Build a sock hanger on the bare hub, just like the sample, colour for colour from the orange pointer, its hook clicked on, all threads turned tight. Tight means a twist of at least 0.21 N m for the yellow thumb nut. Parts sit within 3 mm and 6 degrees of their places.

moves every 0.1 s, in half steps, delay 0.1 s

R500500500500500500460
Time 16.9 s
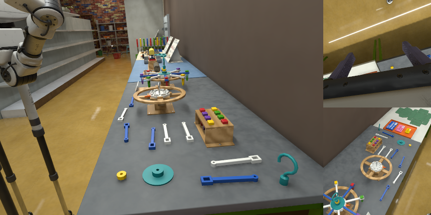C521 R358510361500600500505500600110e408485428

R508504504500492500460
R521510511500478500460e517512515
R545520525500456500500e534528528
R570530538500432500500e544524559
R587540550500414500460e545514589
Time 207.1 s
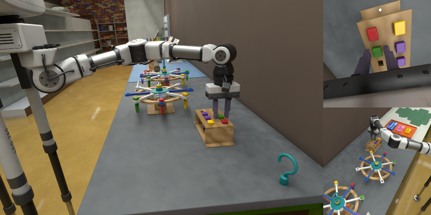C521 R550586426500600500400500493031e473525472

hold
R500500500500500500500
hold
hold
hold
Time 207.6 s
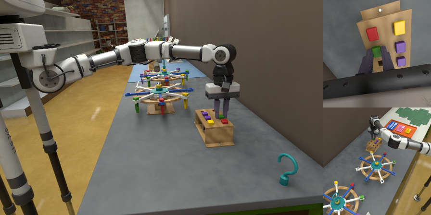C521 R550586426500600500400500494019e473525472

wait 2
R500488500
R500474500
R500452500
R500434500
R500422500
R499422502499500502500
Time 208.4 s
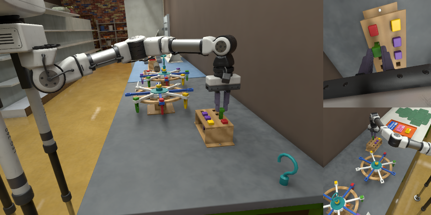C521 R550577426501600500400501494019e472521472

R499422504499498502500
R496426513500492500500
R489436539500478500500
R483450568500462500500
R475466599500444500500
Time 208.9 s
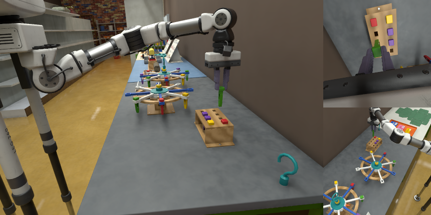C521 R549557429500600500401500486019e470511471

R469480618500432500500
R468490628499426502500
R468496628501426503500
R468506628501426503500
R468512628502426501500
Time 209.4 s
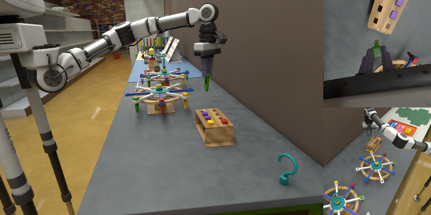C521 R542552460500600499426499432019e457507487

R467518630500426500500
R466522626500428500500
R469528616502434501500
R474528603502442501500
R482524572502458501500
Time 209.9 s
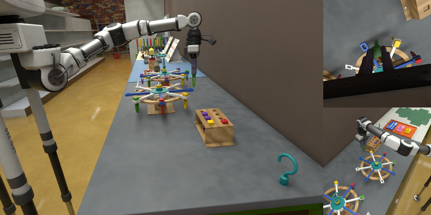C521 R533557493500600499483499401019e444508498

R488518542500476500500
R495510515500490500500
hold
R500500500
hold
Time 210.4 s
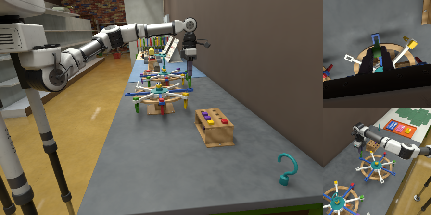C521 R531561503500600499505499400019e441510501

hold
R504500501
R505500504502502501500
R505502504
hold
R500506500
